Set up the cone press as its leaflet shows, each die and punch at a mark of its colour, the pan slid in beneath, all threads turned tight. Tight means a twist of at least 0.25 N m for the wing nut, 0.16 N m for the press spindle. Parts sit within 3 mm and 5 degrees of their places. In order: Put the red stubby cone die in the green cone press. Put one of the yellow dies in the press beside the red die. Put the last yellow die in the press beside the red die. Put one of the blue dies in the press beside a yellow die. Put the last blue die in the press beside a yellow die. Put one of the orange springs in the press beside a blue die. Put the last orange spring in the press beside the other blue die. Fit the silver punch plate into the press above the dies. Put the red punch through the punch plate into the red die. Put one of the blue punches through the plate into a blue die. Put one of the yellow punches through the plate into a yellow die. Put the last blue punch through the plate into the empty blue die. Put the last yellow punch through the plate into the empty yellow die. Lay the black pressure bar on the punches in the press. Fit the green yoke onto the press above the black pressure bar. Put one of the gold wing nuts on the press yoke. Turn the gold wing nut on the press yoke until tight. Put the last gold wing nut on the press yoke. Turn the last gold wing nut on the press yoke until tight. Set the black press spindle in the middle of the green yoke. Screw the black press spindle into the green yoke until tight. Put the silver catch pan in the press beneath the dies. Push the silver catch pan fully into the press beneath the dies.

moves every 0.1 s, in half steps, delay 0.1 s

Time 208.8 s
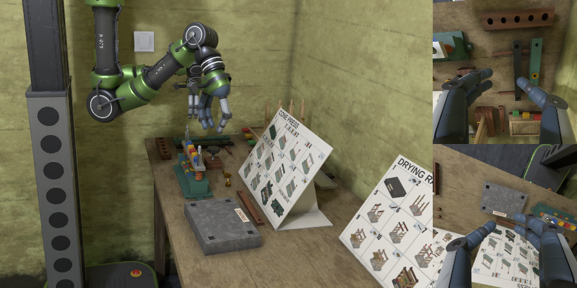C521 R504595524500600500436500577029t500476646i512523646m488523646e425590554 L483635678499600498487501599041t500530645i512471647m488471647e400590660

L491644551503476499500
L493628529
L494594513
L495556504
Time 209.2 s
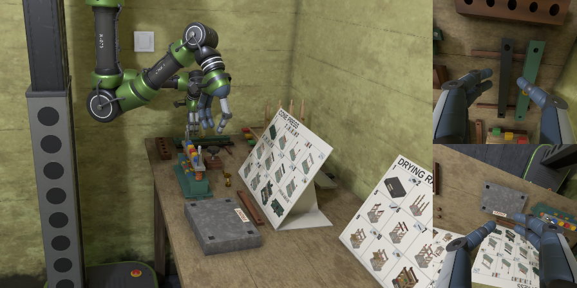C521 R504595524500600500436500577029t500476646i512523646m488523646e425590554 L482656687499600499474501597041t500530645i512471647m488471647e401590660

hold
hold
hold
hold
